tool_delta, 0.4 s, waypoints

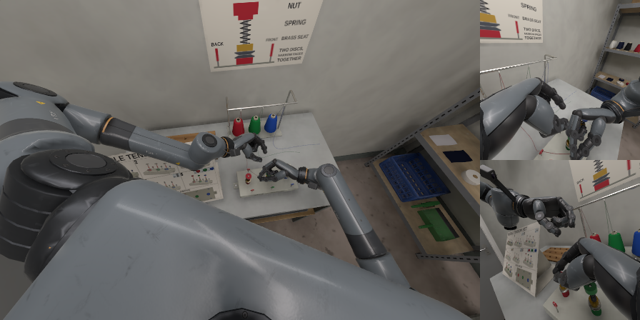R 86 596 239, -82 51 -28, -44 -23 87, 0, tips 16 42 123, 24 51 124, 6 44 69, -13 41 61. L 76 512 293, 64 74 -22, -38 6 -92, 8, tips 16 -29 123, 25 -64 125, 6 -44 75, -13 -41 67. Base. Head 22 62. Camera 741, 0 88 47, 100 0 0

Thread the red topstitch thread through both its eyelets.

R519467499497525518500t501502500i500498499m500500500r500499501 L501505519506506484499t500500500i500500500m500500500r500500500 B500500500
